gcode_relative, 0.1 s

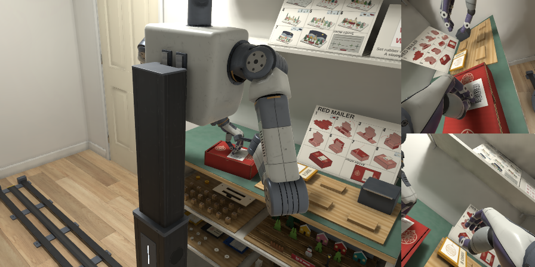R 401 -120 1051, 66 10 -74, 73 12 67, 26, tips 21 33 124, 21 74 125, 4 74 125, -13 73 122, -32 91 109. L 403 80 945, 1 -1 -100, -49 87 -1, 0, tips 13 -52 116, 24 -47 125, 3 -48 124, -12 -51 122, -28 -53 109. Base. Camera -679 -656 1590, 69 60 -40, 67 -74 4

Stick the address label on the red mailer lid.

T1 G91 G1 X0.0 Y0.0 Z0.0 A0.0 B0.0 C0.0 S25.3
T2 G91 G1 X-7.0 Y-1.4 Z-0.4
